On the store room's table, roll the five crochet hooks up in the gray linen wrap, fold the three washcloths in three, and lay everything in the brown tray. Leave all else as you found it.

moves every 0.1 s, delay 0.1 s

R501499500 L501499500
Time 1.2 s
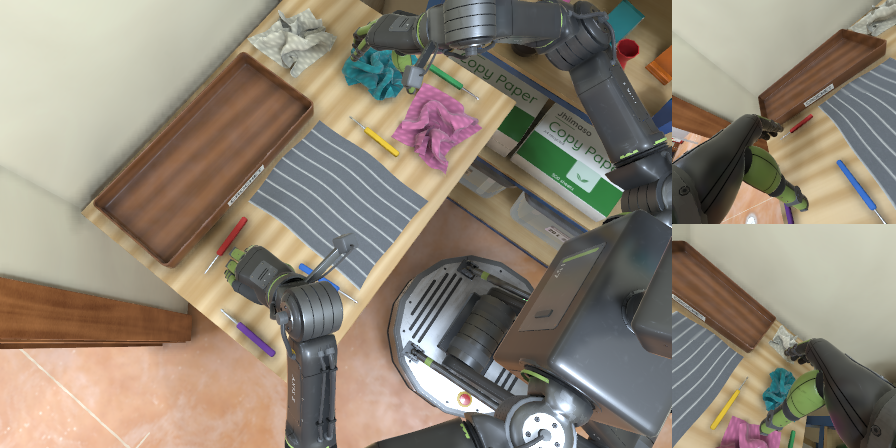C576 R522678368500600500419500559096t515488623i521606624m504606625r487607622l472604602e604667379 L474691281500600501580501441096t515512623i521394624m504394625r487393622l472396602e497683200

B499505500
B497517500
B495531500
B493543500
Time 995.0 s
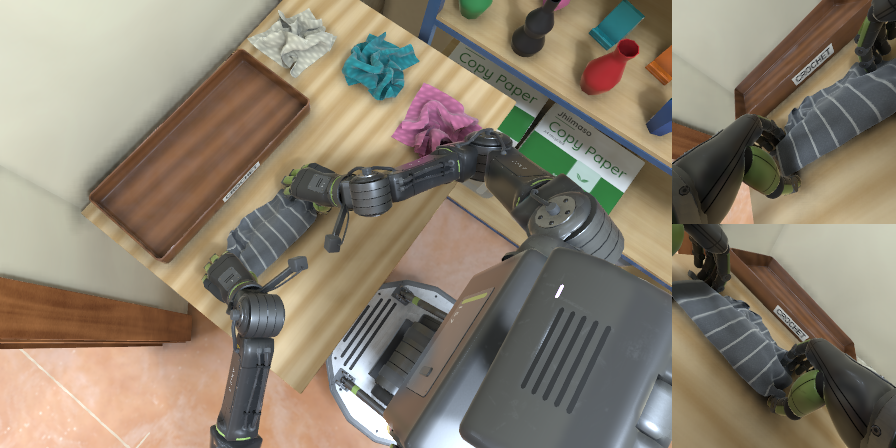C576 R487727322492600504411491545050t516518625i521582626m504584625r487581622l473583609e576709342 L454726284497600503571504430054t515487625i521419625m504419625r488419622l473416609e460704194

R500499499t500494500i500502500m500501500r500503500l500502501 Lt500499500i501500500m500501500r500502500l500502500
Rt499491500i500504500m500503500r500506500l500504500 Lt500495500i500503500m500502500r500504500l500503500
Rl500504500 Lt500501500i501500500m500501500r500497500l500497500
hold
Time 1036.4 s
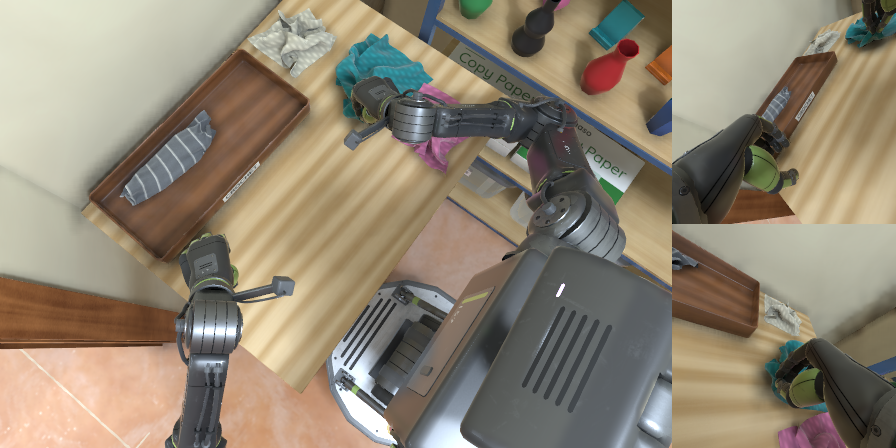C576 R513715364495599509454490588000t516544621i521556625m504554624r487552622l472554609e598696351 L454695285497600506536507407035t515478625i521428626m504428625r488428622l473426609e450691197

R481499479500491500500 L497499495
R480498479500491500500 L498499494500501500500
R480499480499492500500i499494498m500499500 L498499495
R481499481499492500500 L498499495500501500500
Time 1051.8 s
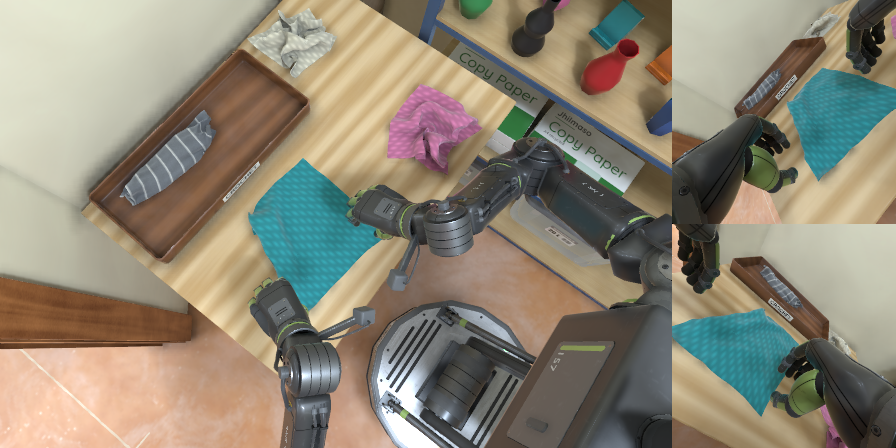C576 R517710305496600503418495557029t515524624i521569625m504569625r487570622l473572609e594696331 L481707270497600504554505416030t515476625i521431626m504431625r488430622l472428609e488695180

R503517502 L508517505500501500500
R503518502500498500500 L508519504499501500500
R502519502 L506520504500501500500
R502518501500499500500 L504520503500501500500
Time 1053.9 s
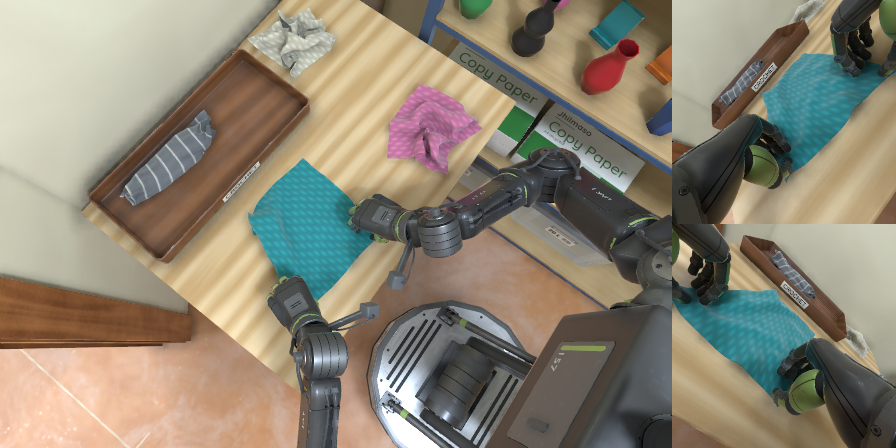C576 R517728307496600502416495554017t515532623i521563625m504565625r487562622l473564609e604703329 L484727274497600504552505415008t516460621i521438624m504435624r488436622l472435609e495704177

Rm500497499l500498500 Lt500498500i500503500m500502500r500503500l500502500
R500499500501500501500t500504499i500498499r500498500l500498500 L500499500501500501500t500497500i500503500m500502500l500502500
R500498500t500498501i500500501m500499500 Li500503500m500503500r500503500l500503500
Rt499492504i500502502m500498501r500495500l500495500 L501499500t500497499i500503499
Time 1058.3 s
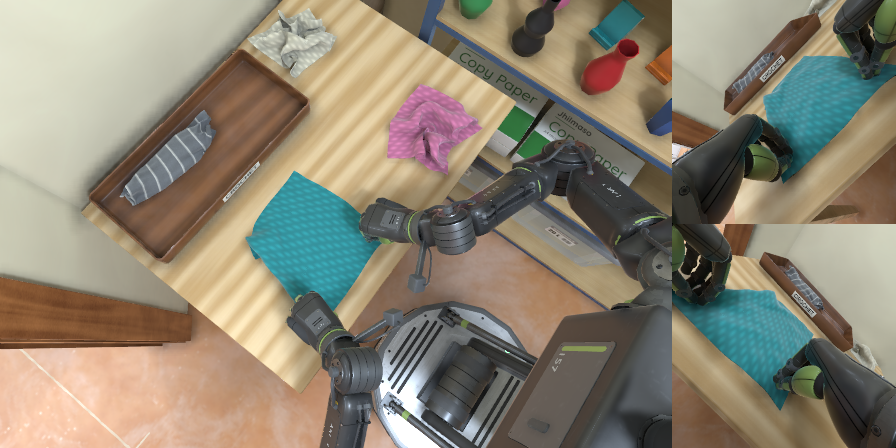C576 R522727303492600503409492540000t514545625i523549625m504546626r487547622l473548609e615700329 L494727266495600506565508424000t516454622i521445624m504443625r488448622l472446609e505708170

B460500500
B472500500
R496502503500500499500 B488500500
L494502504i499506499l500501500
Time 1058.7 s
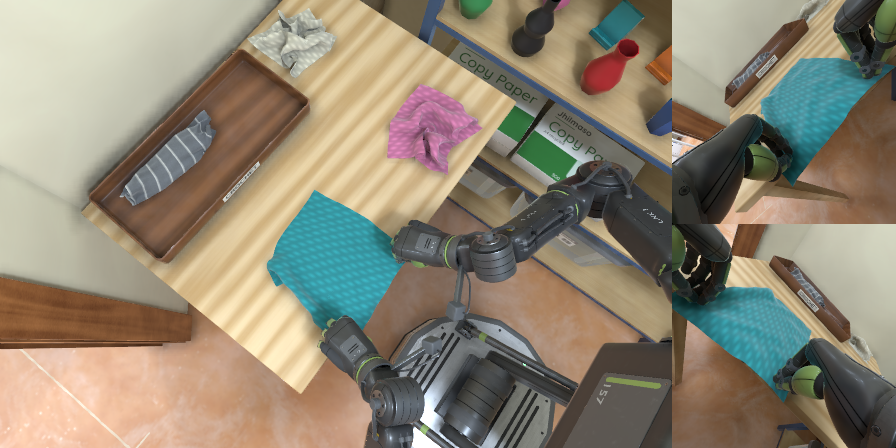C576 R536727293492600504409491540000t514544625i523549625m504546626r487547622l473548609e625701321 L508726255494600506564509424000t516454622i521445624m504445624r488448622l472446609e514708163

Lm500501500
Lt499503503i500502501m500502502r500505500l501505500
Rt502518493 Li500503501
Lt500500502i500504500m500503501
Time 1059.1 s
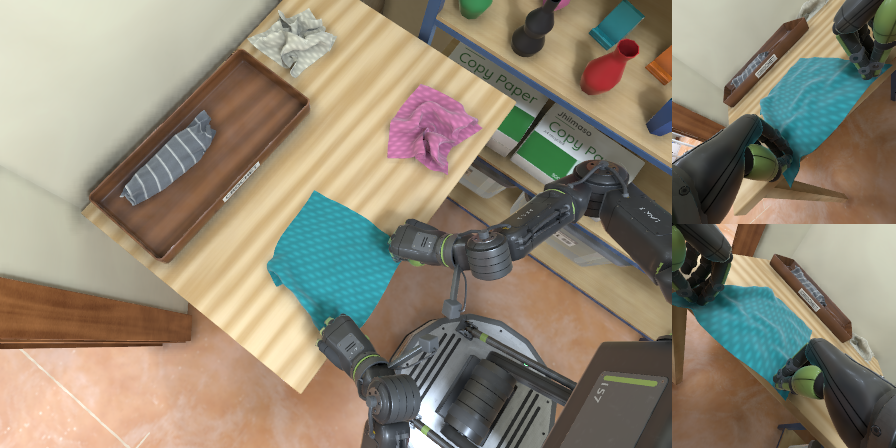C576 R534727294493600503409492540000t514544625i523549625m504546625r487547622l473548609e624700321 L506727257495600506564508424000t515456624i521446625m504447625r488450622l472448609e514708163

Lt500497500i500507499m500505500l500502500
Li500507498m500506500
Li499504499m500501499
Lt501490497i499506498m500501499
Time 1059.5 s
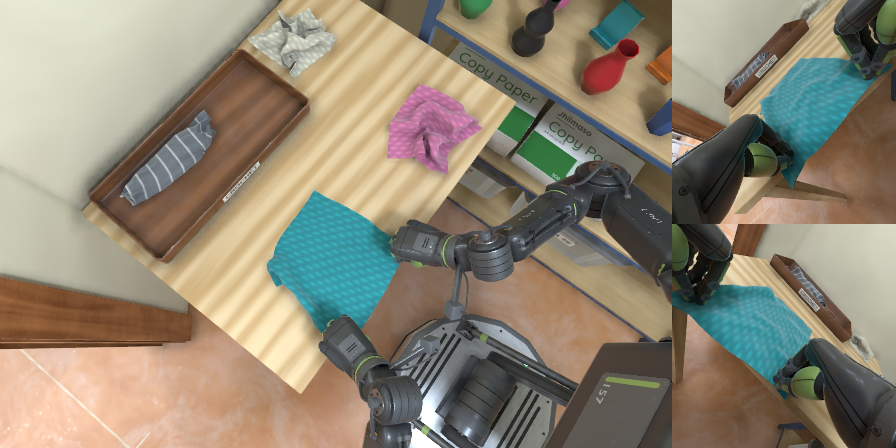C576 R535728294493600503409492540000t514545625i523549625m504546625r487547622l473548609e624701321 L506727256495600506564508424000t515457625i522448626m504450626r488453622l472451609e514708163

R501499499 L501499499500500500500t502484495i498509497m500503498
Lt502484494i499510496m500504498
hold
hold
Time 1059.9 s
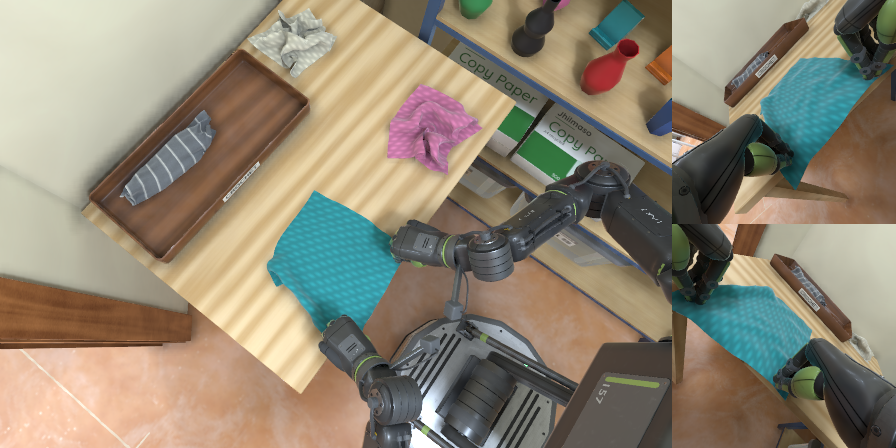C576 R535727294493600503409492540000t514545625i523549625m504546625r487547622l473548609e624701321 L506727256495600506564508424000t514455625i521448626m504450625r488453622l472451609e514708163

hold
hold
L500499500
R500499500
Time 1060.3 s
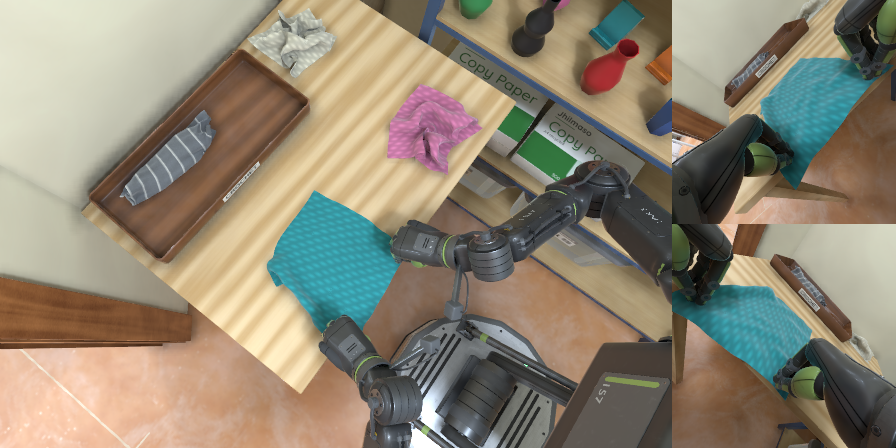C576 R535727293493600503409492540000t514545625i523549625m504546625r487547622l473548609e624701321 L507727256495600506564508424000t514454624i522448626m504450625r488453622l472451609e514708163

hold
hold
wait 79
R501498499 L499500501
R501497499500500499500 L497500503
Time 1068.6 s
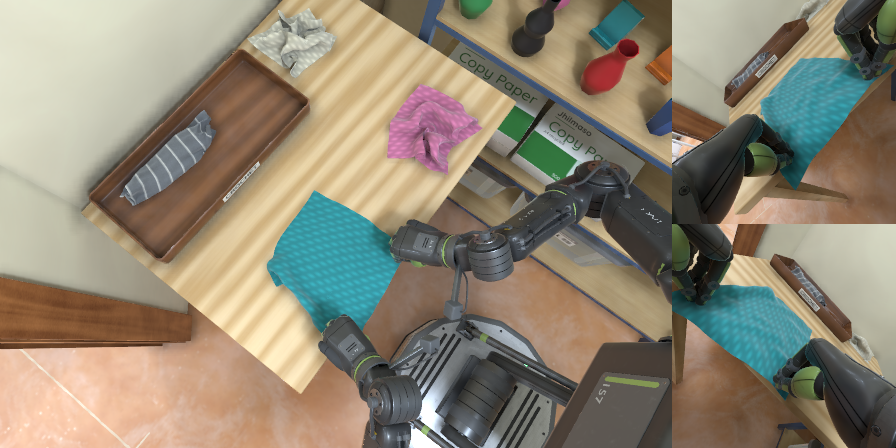C576 R535727294493600503409492540000t514545625i523549625m504546625r487547622l473548609e624701321 L506727257495600506564508424000t514454624i522448626m504450625r488453622l472451609e514708163

R501496500t502512496i498493498m500500499r500502500l500503500 L497500504
R500496500t501504498i498498499m500503499r500504500l499505500 L498500503
R500497500499500500500t501493499i499507500m500508499r500508500l499510501 L499500501
R501497499t501496499i499501499m500505500r500504500l500504500 L499500501
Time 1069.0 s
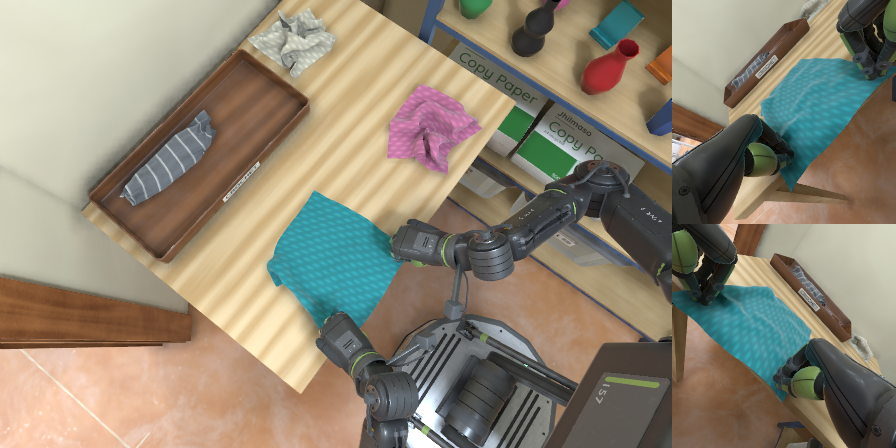C576 R535726294494600503408493540000t514545625i522552626m503548625r487550622l472552609e624700322 L505727258495600506564508424000t514455624i522448626m504450625r488453622l472451609e514708165

R501498500500500500500t500490500i500509501m500510501r500509500l501506500 L499499500500499500500t502491496i499507497m500501499r500498500l500498500
Rt500494501i499504500r500506500l500505499 L500497499t501500499i499501499m500497500r499494500l500494500
Rt500492500i499507499m501508500r500508500l499508500 L501495499499500499500t501508500i500495500m500493500r500492500l500492500
Rt500495500i500503499l500506500 L502495499i500496499r500492500l500493500
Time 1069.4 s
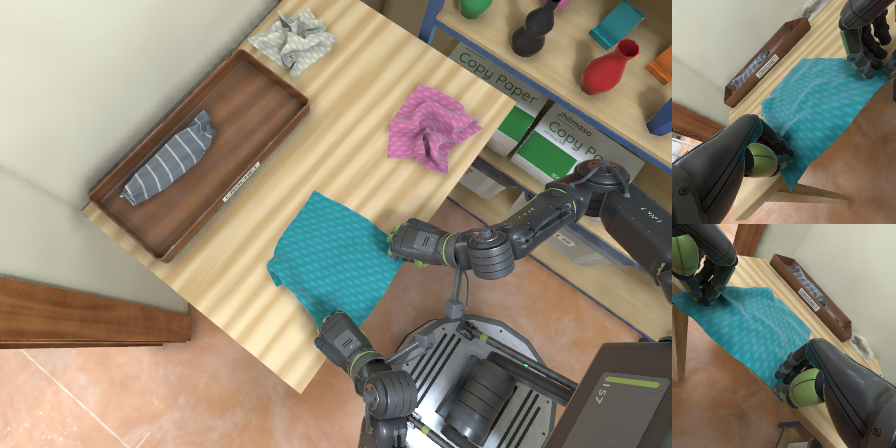C576 R535726294494600502408494540006t515537624i521559626m503557625r487558622l473559609e624700322 L505726258495600506565508424000t514455624i522448626m504449625r488451621l472449609e514708165

R501499499501500501500t500494500i500506500m500505500r500505500l500506500 L502497498t501509500i500494499m500493500r500492500l500493500
R501499499501500502500t500495500i500505500m500505500r500505500l500505500 L503498497t500506500r500494500l500494500
Rt500495500i500505500m500505500r500505500l500505500 L503499496t500507500i500493500m500494500r500493500l500493500
R502500500501500502500t500495500i500505500m500505500r500505500l500504500 L504499496499500499500t500506500i500494500m500494500r500494500l500493500
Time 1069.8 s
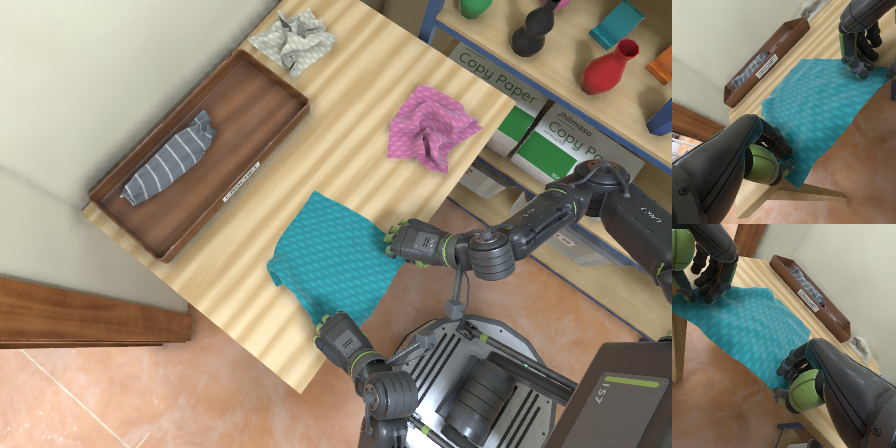C576 R535726294492600503409492540020t515530624i521564625m504565625r487565622l472567609e624700322 L506725257496600505565507424009t515465624i521441625m504441625r488440621l472439609e513707165

R502501500501500502500t500495500i500504500m500504500r500504500l500504500 L504499496t500507500i500493500m500493500r500493500l500493500
R501501500501500502500t500495500i500505500m500505500r500505500l500505500 L504498496t500506500r500495500l500494500
R501500499501500502500t500496500 L504499495499500500500t500506500i500494500m500494500r500494500l500494500
R501500499501500503500t500496500i500504500m500504500r500504500l500504500 L504500495t500506500i500494500m500495500r500495500l500494500
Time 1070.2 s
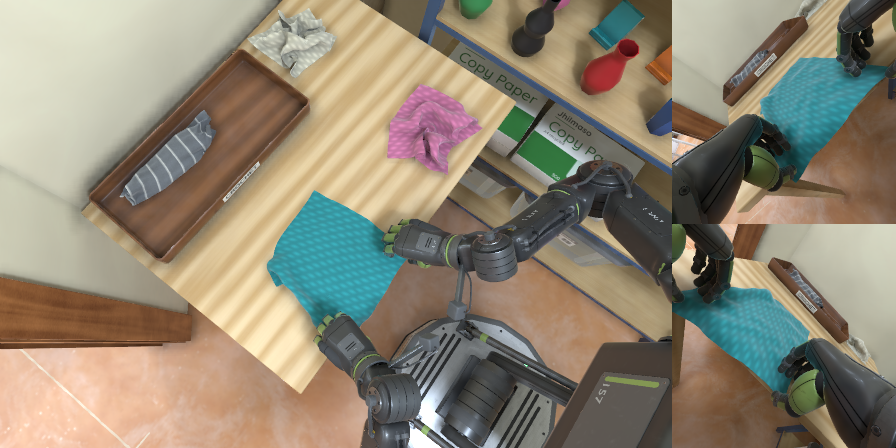C576 R535727294490599504409489540029t515525624i521569625m504569625r487570622l472572609e626701322 L507725256497600504565505424023t515472624i521434625m504434625r488433621l472432609e514707165

R501500499501500503500 L504500495499500499500t500505500m500495500r500495500l500495500
R501501499501500503500t501497500i500502500m500502500r500502500l500502500 L503500496t500505500i500496500m500496500r500496500l500496500
R501501499502500503500 L502499497
R501501499502500503500 L502500498m500498500r500498500l500498500
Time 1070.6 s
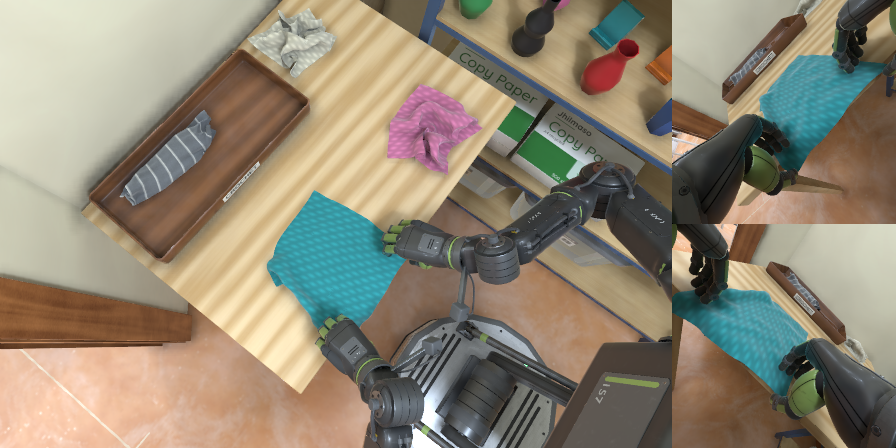C576 R535727294485599506409484539038t515520624i521573625m504573625r487574622l472576609e628702321 L508726254498600503565504424036t515479624i521428625m504428625r487427621l472425609e514707163

R501501499502500504500 L502500498502500501500
R501502500502500504500 L502501498504500503500t500501500i500499500r500499500
R502502499502500504500 L501502498507500506500
R501502499502500505500 L502503498509500508500m500499500l500499500
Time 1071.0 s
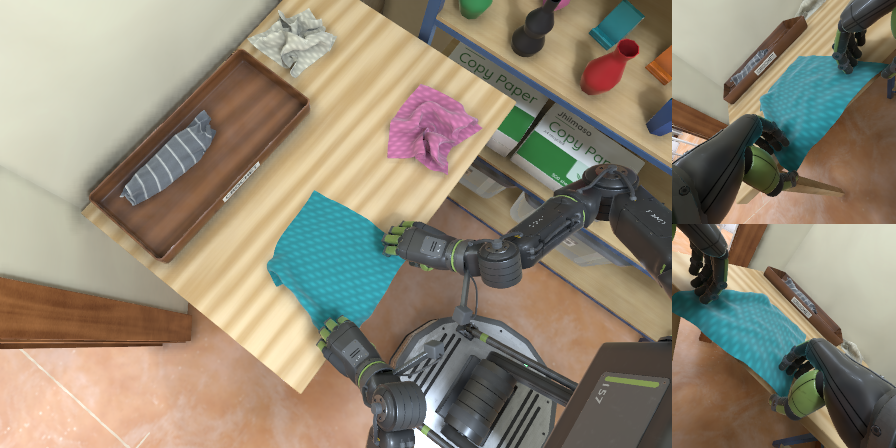C576 R535728294481598509410479539039t515520624i521574625m504574625r487574622l473576609e630703320 L508726254496600506565507424039t515480624i521427625m504426625r487426621l472424609e515708161

R501503499502500506500 L502504497511500510500
R501503500502500506500 L503504497514500512500
R501503500502500505500 L503505497515500513500
R501503499503500506500 L502505497515500513500t500501500i500499500r500499500
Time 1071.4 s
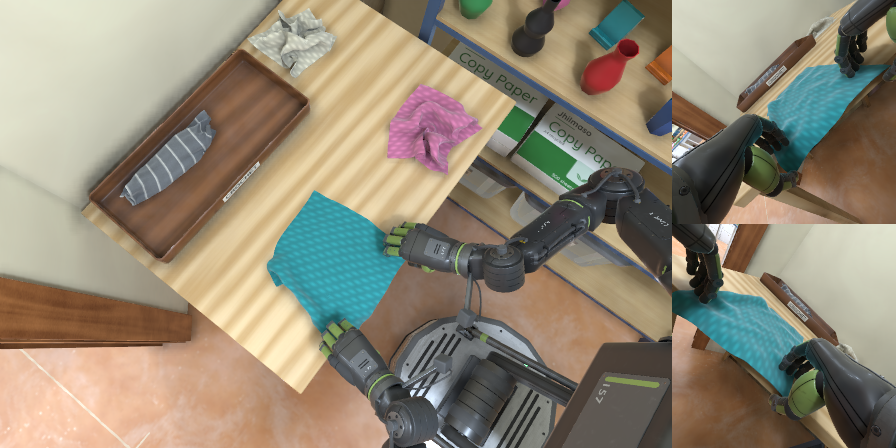C576 R535729294473596512412471538039t515520624i521574625m504574625r487574622l472576609e634704319 L508728253482596522563528427040t515480624i521426625m504425625r487425621l472423609e520711152

R501503499503500506500 L502505498514500512500
R502503499503500506500 L502504498513500511500e520505480
R501503500503500506500 L502503498511500510500e518504484
R501503500503500506500t500502500r500496500l500496500 L502503499509500508500t501499500i500499500
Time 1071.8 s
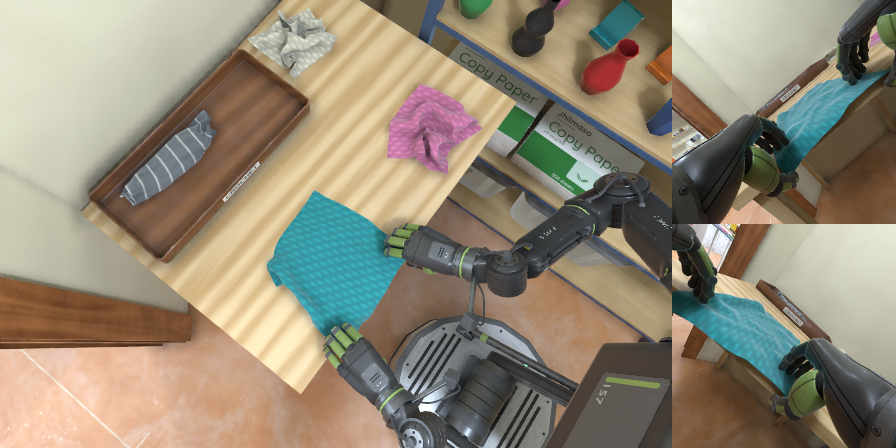C576 R535731294464592516416460536039t515520624i521574625m504574625r487574622l472576609e639706317 L509730253464583542554556437041t514481624i521425625m504425625r487424621l472423609e531714140

R501502500502500506500t500501500m500499500r500499500l500499500 L501502500507500506500t501500500i500500501
R502501499502500507500m500500501r500498500l500498500 L500500500506500505500i500499500r500501500l500501500
R502501499503500507500t500505499i500498500m500499500r500497500l500497500 L499499499505500504500t500496500i499502500m500501500
R502501499503500507500t500503500i500497500m500496500r500499500l500499500 L500500499505500504500t500498500i500503500m500502500r500503500l500502500
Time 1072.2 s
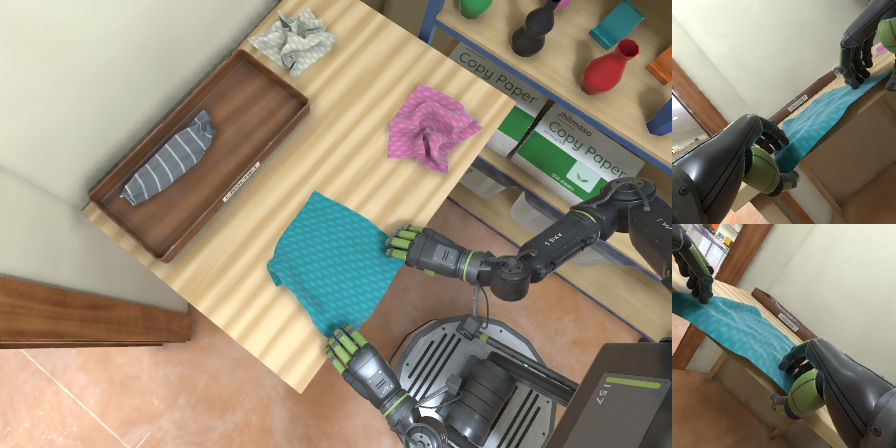C576 R535731294455587519420451535038t515521624i521574625m504574625r487572622l473574609e643708315 L509730253457575550549566443041t515481624i521425625m504425625r487425621l472423609e537715138

R503501499503500506500t500504500i500498500m500499500r500497500l500497500 L500500500505500504500t500496500m500501500
R503500499503500507500i500496500m500496500 L500500501504500504500i500504500m500503500r500504500l500503500
R503500499503500507500i500499500m500499500r500496500l500496500e509502496 L500500501504500503500t500497500i500501500m500501500r500505500l500505500
R504500499503500507500t500506499i500496500m500497500 L500500500503500503500t500497500i500504500m500504500r500504500
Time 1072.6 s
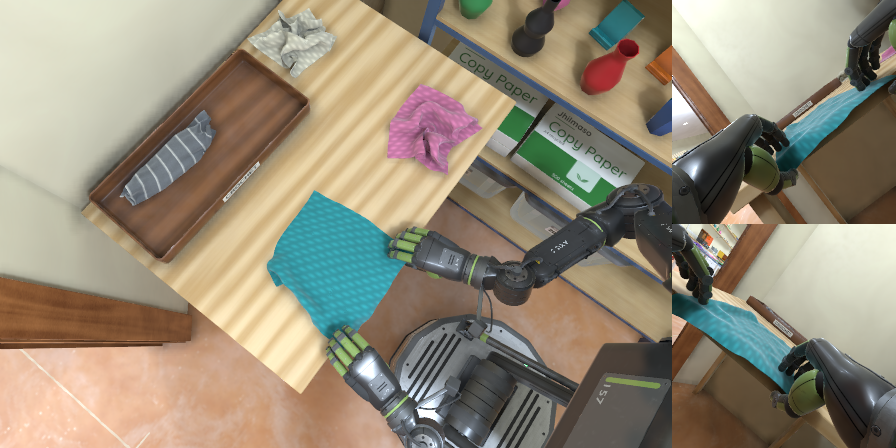C576 R536731293448582523425443532031t516525624i521571625m504572625r487569622l473571609e647709313 L508730253453570554545572447035t515477624i521428625m504427625r487428621l472425609e540716137

R504500498503500508500t499500500i500500501m500499500r500497500l500497500 L499500501503500502500t500498500i500502500m501500500r500504500l500505500
R504501498503500508500t500504499i500497499m500498499r500498500l500498500 L499500501503500502500t500494499i500504499m500501500r500503500
R504501498503500508500t500502501i500496500m500495500r500497500l500497500 L499499501t500497500i500504500m500504500r500502500
R504500498503500507500i500495500
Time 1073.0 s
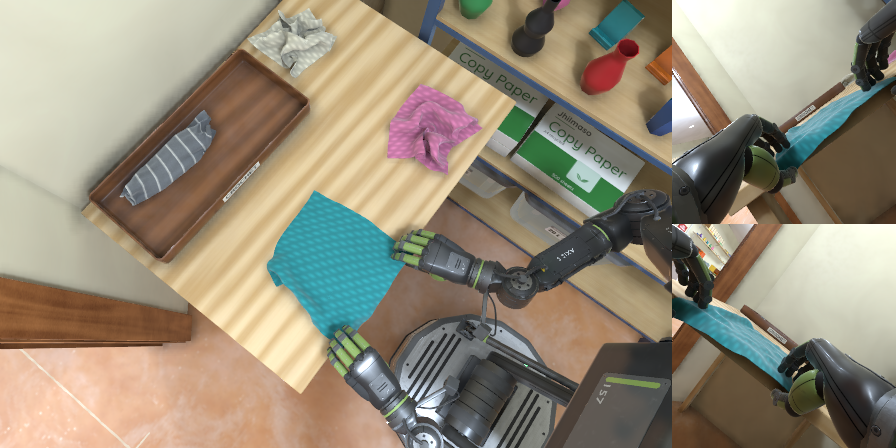C576 R537731293438574527433432529025t515528624i521567625m504569625r487565622l473567610e652711309 L508730254451565558542576450028t515473624i521432625m504429625r487433621l472431609e543718137

R502500498502500505500
R500500499501500502500t500502500m500499500r500497500l500496500 Lt500496500m501500500r500504500l500504500
R500500500t500509497i500495498m500497499r500496500l500495500 Lt500490498i500504499m500501500
Rt499501500i500499500m500498500r500501500l500501500 Lt501487496i499506498m500503499r500504500
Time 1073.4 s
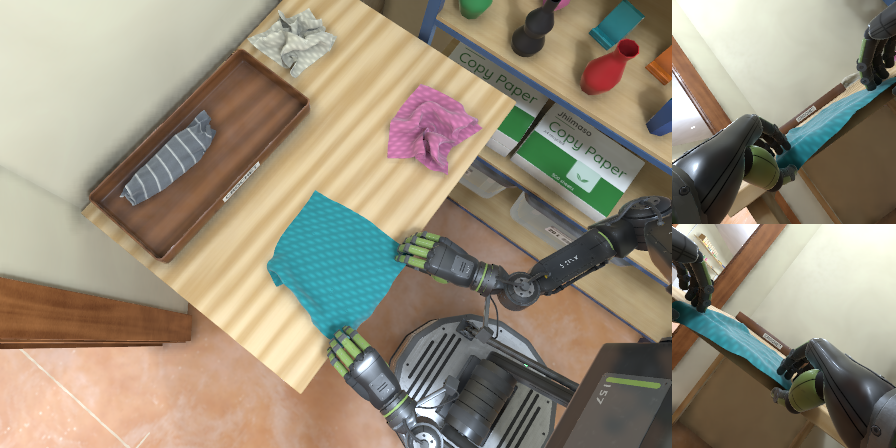C576 R538731292433569529437428527020t516530625i521564626m504565625r487563622l473565610e653712308 L508730254451565558542576451023t516472624i521434625m504433625r487434621l472432609e542718137

Ri500499500 Lt500492498l501503500
Lt500499500i500501500m500501500r500502500
L499500501t499504502
Rt500499500 Lt499505502i500498501l500501500
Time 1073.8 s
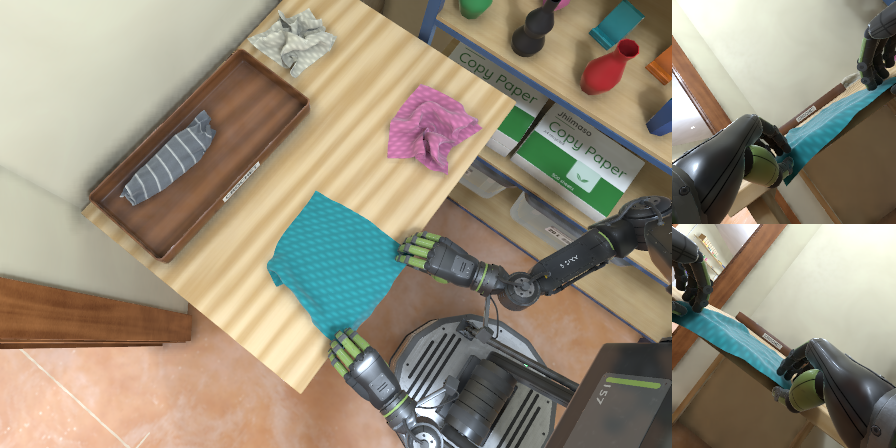C576 R538731292433569529437428527017t515532624i521564626m504564625r487564622l473565610e654711308 L508730254451565558542576451008t516461622i520440624m504436624r487438621l473437609e542718137

Lr500502500l500501500
Ll500502500
Rm500499500 Lt500502500m500501500
hold
Rm500498500 L500499500499500499500
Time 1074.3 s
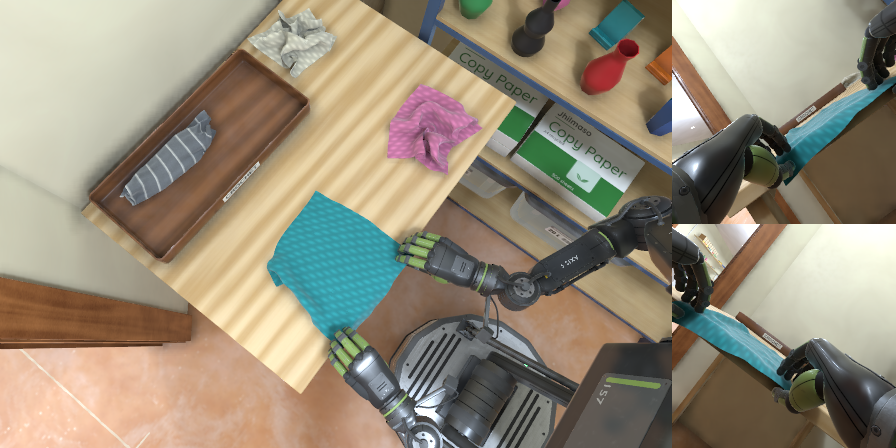C576 R538731292434569529437428527018t515531624i521564626m504564626r487564622l473566610e654711308 L508730254451565558542576451015t515466624i520438625m504435625r487441621l473439609e542718137

R500500500500500499500i500498499 L500500499497500497500t500501501
Rm500498499 L500500499495500496500t500501501i501499501m500499501l500499500
L501500499494500496500t500503501i501498501r500497500l500496500
R499501501 L501500500494500496500t500505500i500496500m500497500r500493500l500492500
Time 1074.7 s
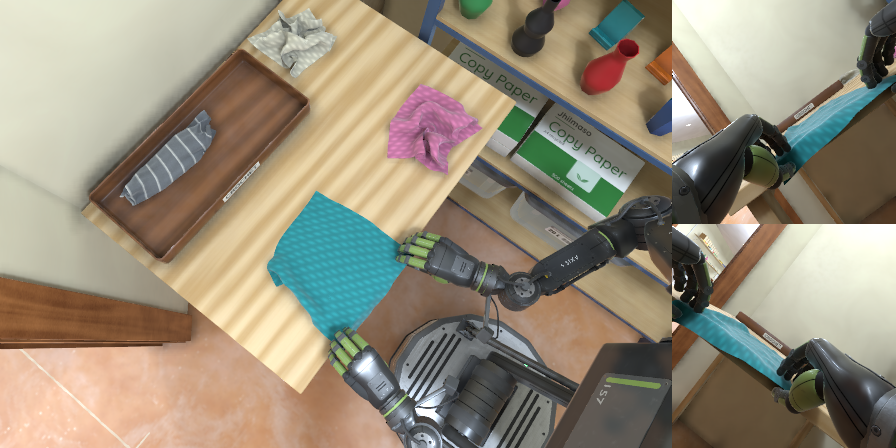C576 R538731292434569529436428527017t515531624i521563625m504564626r487564622l473566610e653711308 L508730254454570554546572447017t515468624i521437625m504435625r487440622l473439609e539717138

L500500500495500495500t500505500r500492500l500492500
Ri500499500r500499500 L499500500495500495500t500505500i500496500m500497500r500493500l500493500
R500501500 L499500501495500496500i500497500
R501501500500500501500t501503499m500499500r500495500l500495500 L499500502495500496500t500505500i500494500m500495500r500496500l500496500
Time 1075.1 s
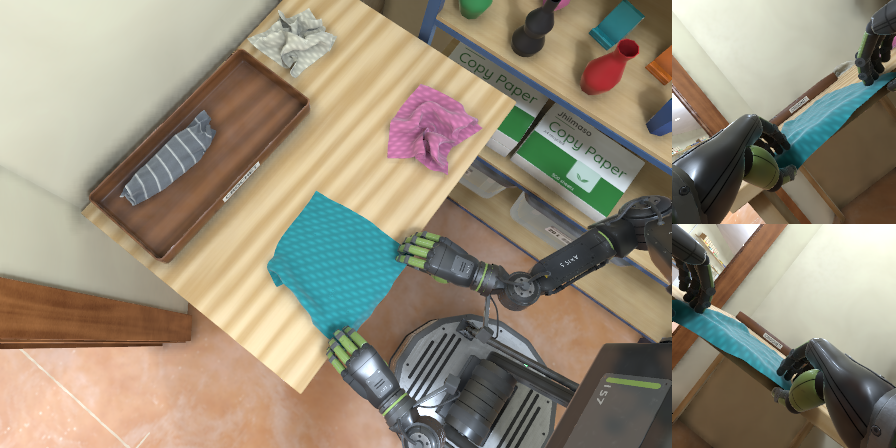C576 R538731293434569529436428527017t515531624i521563625m504563625r487564622l473566610e653711308 L508731254458576550549565442025t515473624i521433625m504432625r487433622l473431609e536716139

R501501500501500502500t501508498i500497499m500498499 L498500502495500496500i500497500
R501501499501500503500t500502500i500499500m500499500r500496500 L498501502495500496500t500505500i500496500m500494500r500495500l500495500
R502501499501500504500t500505499i500497499m500498499 L498500502495500496500m500495500
R502501499502500504500t501508498i500495499m500497499 L498500503496500496500t500505500i500496500m500494500r500495500l500495500
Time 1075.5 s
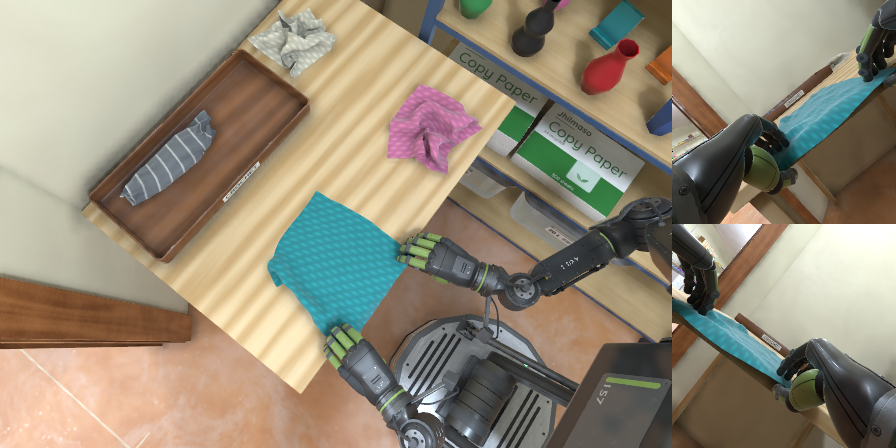C576 R538731292432567529438426526012t515536623i521563625m504563625r487559622l473561610e654712307 L508731254462581544553558438035t515477624i521428625m504427625r487428622l473426610e532715141

R501500499502500503500t501511496i499492498m500496499r500499500l500499500 L498500503496500497500i500496500r500497500
R501500499501500503500m500496499 L498500502497500497500i500496500m500498500r500497500
Rr500498500l500498500 L498500501498500498500i500497500m500501500r500499500
R501501500501500501500t500502500 L498500501500500500500
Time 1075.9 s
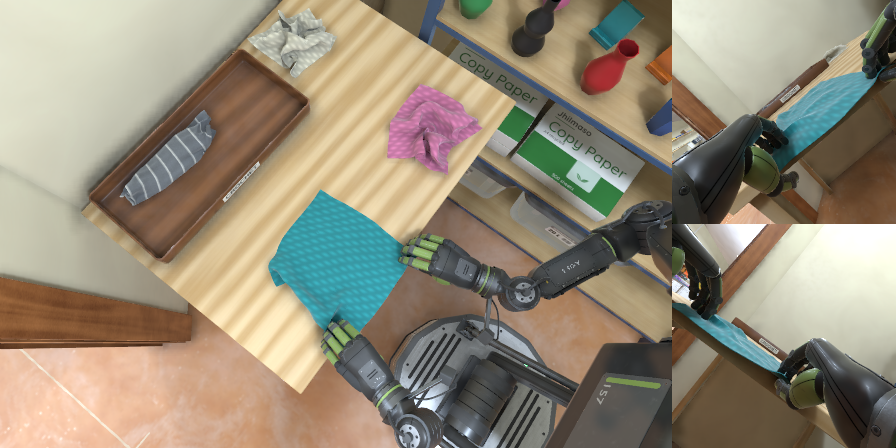C576 R539731292428563531442422525002t516543621i521560625m504561625r487558622l473560610e656712306 L507731255466586539556552435045t514482624i521423625m504421625r487424622l473422610e529714144

Rt500501500i500496499 L499500501502500502500m500502500
Rt500501500 L500499500505500504500t501497500i500501500m500500501r500504500l500503500
Rt500499500i500497499 L500499500507500506500t501492499i500504500m500501500
Rt500498501i500498500m500498500l500499500 L501498500508500507500t501498500i500501500l500503500e512504492
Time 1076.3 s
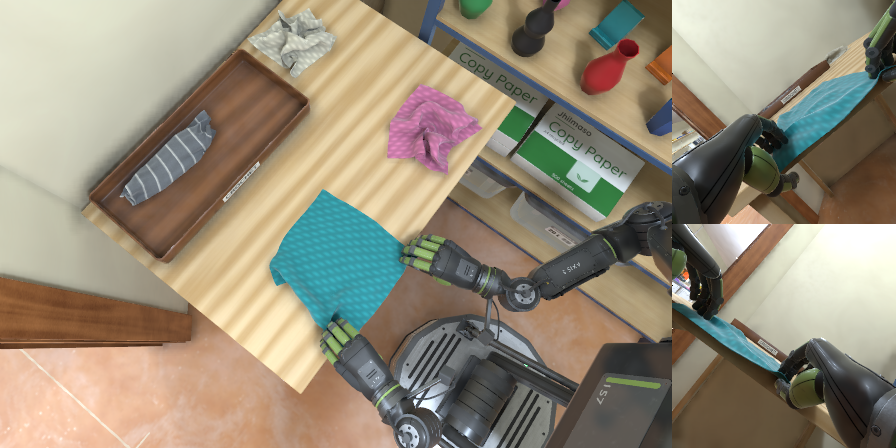C576 R539731292428562532443421524002t516543621i520560625m504561625r487557622l473559610e656713306 L507731255463582543553557437044t515481624i521422625m504422625r487425622l473423610e532715142

Rt499497501i500499500 L501499500509500507500t500494499i500504500m500503499r500502500l500503500
Rt499497501m500499500 L501499499508500506500t499500500i500501500m500501500r500502500
Rr500499500 L501500499506500505500t500495499i500504500m500502500
Rt500497501 L500499500505500504500t500501500i500501500m500500501r500502500l500502500
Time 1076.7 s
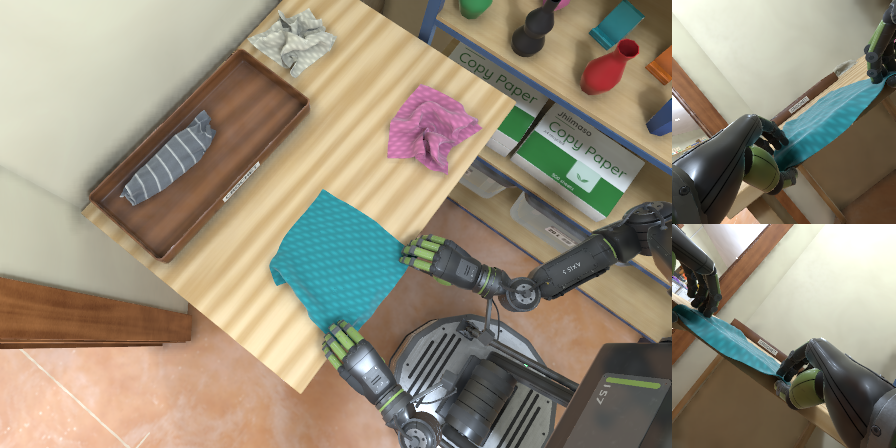C576 R539731292428562532443421524005t516540622i520560625m504561625r487557622l473558610e656713306 L507730255457574551548567444036t515476624i521425625m504424625r487428622l472426610e536716140

Rt500497501i501500500 L500500500505500504500t501496500i500503500m500501500
Rt500497501 L501500499504500504500t500503501i500501500r500502500l500502500
L501500500504500504500t500497500i500503500m500502500
Rt500498501 L500500500504500503500t500501501i500503500m500505500
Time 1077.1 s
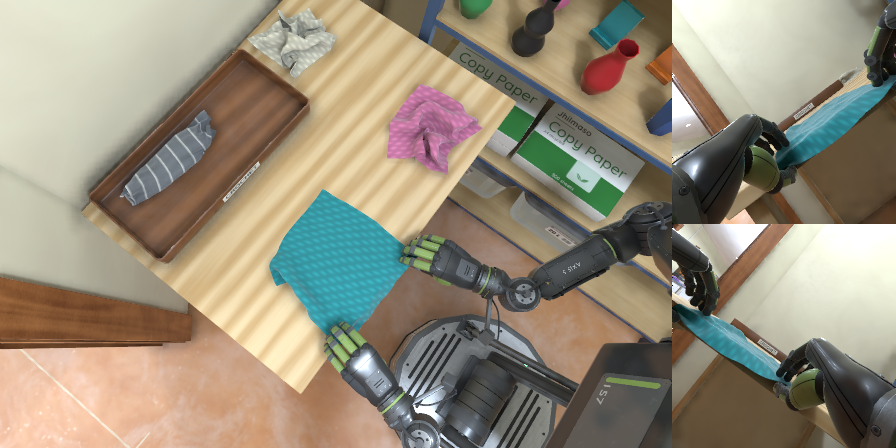C576 R539731292428562532443421524008t515537623i521560625m504561625r487556622l473558610e656713306 L507730255452568556544574449033t515474624i521428625m504425625r487430621l472428610e541718138

L500500499504500503500i500503500
L500500499503500503500t500499500i500504500m500505500r500502500l500503500
L500500500502500502500t500498500m500505500
L501500500502500501500t500496499i500501500m500501500r500504500l500504500
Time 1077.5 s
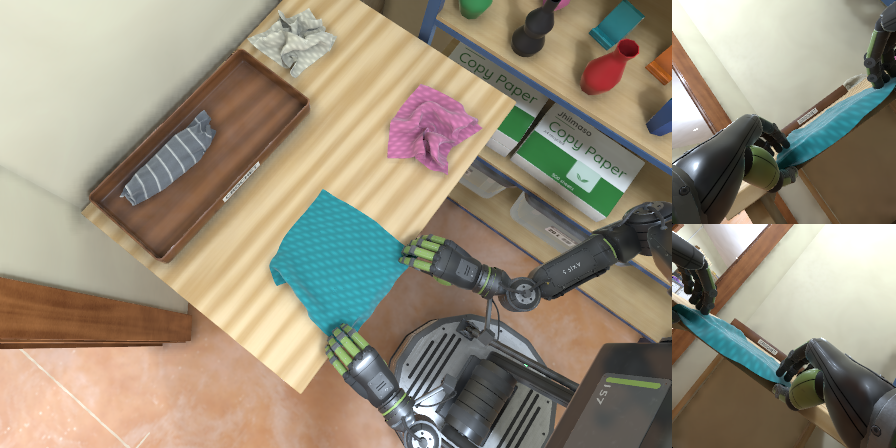C576 R539731292428562532443421524010t515535624i521561625m504561625r487556622l473558610e656713306 L507730255449562560540578453030t515475625i521431625m504430625r487431621l472429610e545719138

Lt500499500i500501500m500502500r500501500l500501500
Lt500496499i500503500r500505500l500504500
Lt500501500i501500500m499500500r500501500l500500499
Rm500499500 Lt500495499i500502499m500501499r500504500l500504500
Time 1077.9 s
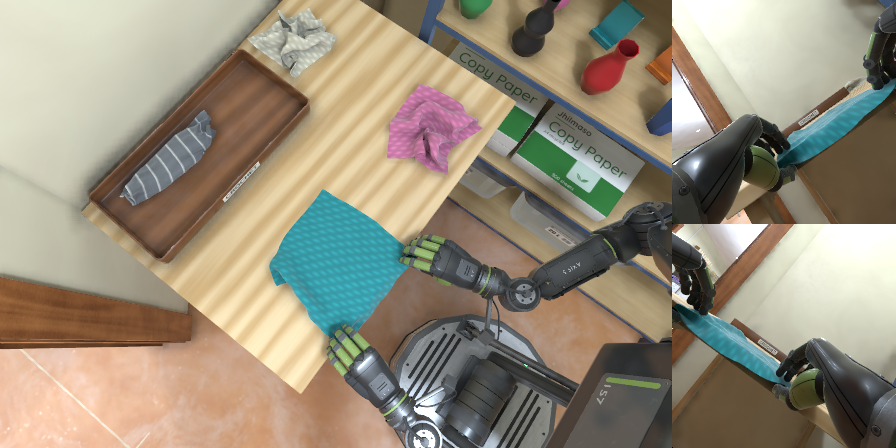C576 R539731292428562532443421524011t515535624i521561625m504561625r487556622l473558610e656713306 L507730255448561561539580454024t515472624i521434625m504433625r487434621l472433610e546720138

Lt500502501i500499500m500501500r500497500l500497500
hold
R499499500499500499500r500500499l500501500 L499498500498500499500
R498498500t500499500r500503500l500503500 L499496500497500498500t500499500r500502500l500502500
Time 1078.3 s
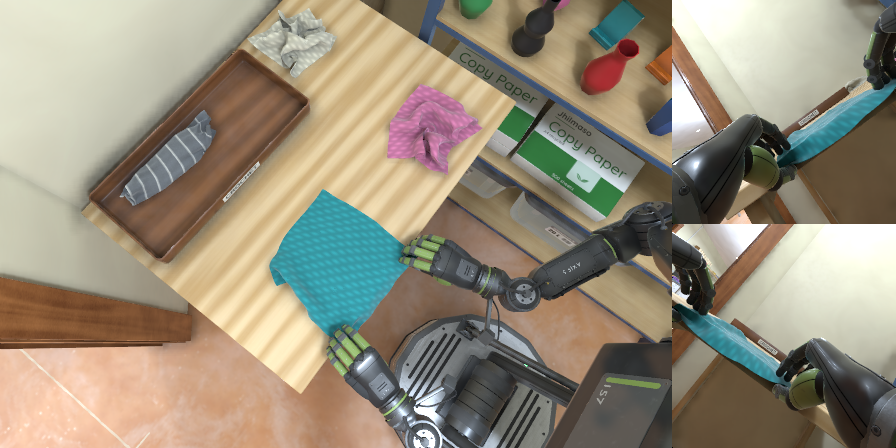C576 R539731292428562531443422524011t515535624i521561625m504561625r487556622l473558610e656713306 L507730255449561560540579453024t515472625i521434625m504434625r487433622l472431609e546719138

R498497501499500498500t500498500r500504500l500505500 L499495500497500497500t500494499i500502500m500501500r500505500l500506500
R499497501499500498500 L500496500497500497500t500496500i500504500m500504500r500503500l500503500
R499496500499500498500t500499500 L501496500497500498500t500496499i500502500m500501500r500503500l500503500
R500496500499500498500r500498500l500498500 L501496500t500498500i500504500m500504500r500502500
